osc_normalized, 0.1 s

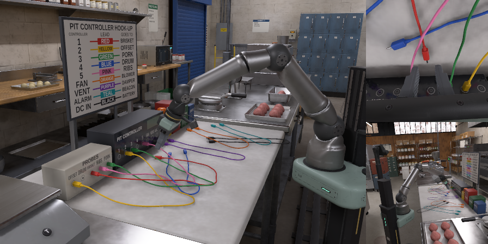R 689 -204 63, 31 -29 -91, 68 74 0, 27. Camera 1083 930 478, -38 -89 -26, -92 39 1

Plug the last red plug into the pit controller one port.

[0.002, -0.008, -0.064, 0.000, 0.001, 0.029, 0.68]
